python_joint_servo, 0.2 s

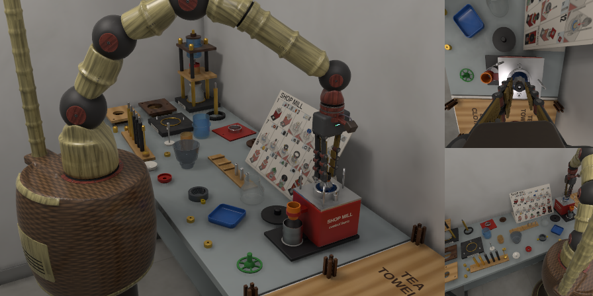R joints 52 29 24 71 0 56 -126, 452 -536 211, 0 0 -100, 96 -28 0, 29. Torso joints 260. Camera -686 -1222 907, 65 62 -43, 69 -73 -2
arm.servo_j([0.906, 0.503, 0.421, 1.240, 0.002, 0.976, -2.191])
arm.gripper.move(0.029)
torso.move(0.260)

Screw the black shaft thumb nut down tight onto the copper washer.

arm.servo_j([0.905, 0.506, 0.419, 1.237, 0.000, 0.980, -2.686])
arm.gripper.move(0.018)
